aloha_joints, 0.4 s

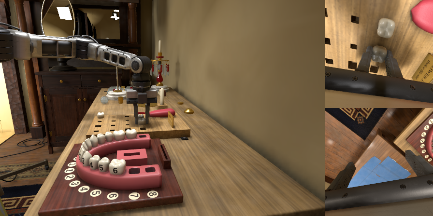R joints 121 28 -95 98 -62 96 -109, 395 -81 287, 0 0 -100, 0 100 0, 110. L joints 79 87 -90 91 89 -79 -48, 369 515 46, 0 0 -100, 79 61 0, 29. Torso joints 424. Base. Camera 779 -109 298, -44 86 -26, 89 46 1
[1.371, 1.514, -1.565, 1.593, 1.558, -1.377, -0.832, 0.26, 2.110, 0.490, -1.649, 1.715, -1.074, 1.677, -1.909, 1.00, 0.424, 0.000, 0.000, 0.000]

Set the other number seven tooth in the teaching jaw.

[1.443, 1.526, -1.471, 1.625, 1.559, -1.547, -0.734, 0.00, 2.110, 0.491, -1.649, 1.715, -1.075, 1.677, -1.909, 1.00, 0.424, 0.000, 0.000, 0.000]
